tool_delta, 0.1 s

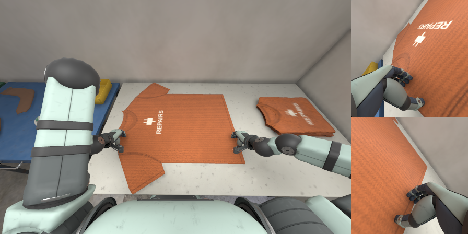R 320 594 262, 0 100 0, 2 0 100, 49, tips 13 9 104, 17 70 106, 3 70 105, -10 71 102. L -290 591 269, 0 100 0, -3 0 -100, 49, tips 13 -9 105, 17 -70 105, 4 -70 105, -10 -71 102. Base. Head 0 54. Camera 609, 0 81 59, 100 0 0

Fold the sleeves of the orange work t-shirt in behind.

R500500500500500500501t500500500i500500500m500501500r500500500 L500500500500500500499t500500500i500500500m500500500r500501500 B500500500
